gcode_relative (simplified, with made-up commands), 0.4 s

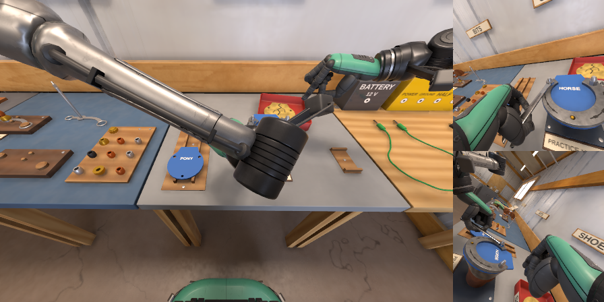R 556 -211 183, 18 52 -84, 28 79 55, 0, tips 21 44 80, 17 47 124, 6 44 74, -10 40 67, -22 39 60. L 442 -35 104, 35 -20 -91, -80 -57 -19, 0, tips 17 -40 107, 19 -50 108, 7 -45 63, -10 -43 56, -22 -42 51. Base. Head 0 34. Camera 183 -1 373, 68 0 -73, 0 -100 0

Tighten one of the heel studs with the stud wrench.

T2 G91 G1 X5.7 Y9.0 Z-0.8 A-0.2 B-0.6 C-6.4 S0.0
